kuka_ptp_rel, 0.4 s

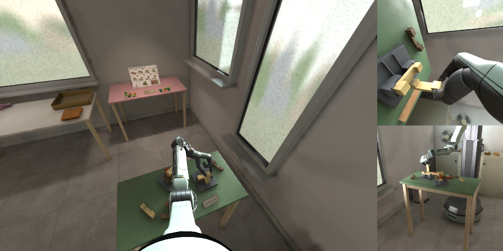R joints -2 33 60 -58 -113 42, 576 -156 903, -67 -29 -68, 34 -94 5, 7, tips 19 34 148, 21 72 150, 7 48 77, -14 45 71. Torso joints 693. Base. Head -4 40. Camera 115 -5 1683, 76 -5 -64, -6 -100 0

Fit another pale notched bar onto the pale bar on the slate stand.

PTP_REL {A1 0.07, A2 0.42, A3 -2.53, A4 0.61, A5 0.80, A6 2.37}
GRIP(0.0)
